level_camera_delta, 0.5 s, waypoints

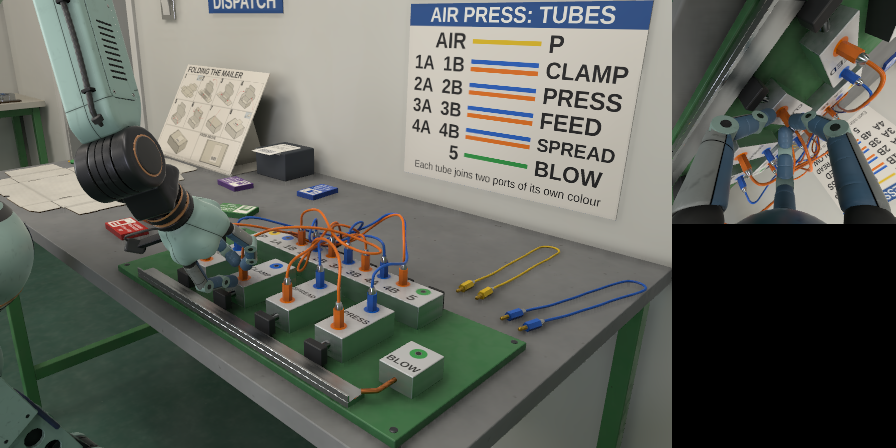R -145 347 779, 39 74 55, 38 -67 64, 14, tips 0 -19 147, 9 10 145, -10 8 145. Base. Camera 406, 0 34 94, 100 0 0

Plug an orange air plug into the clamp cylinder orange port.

R500497499500500501505t500498500i503501500m497501500 B500500500
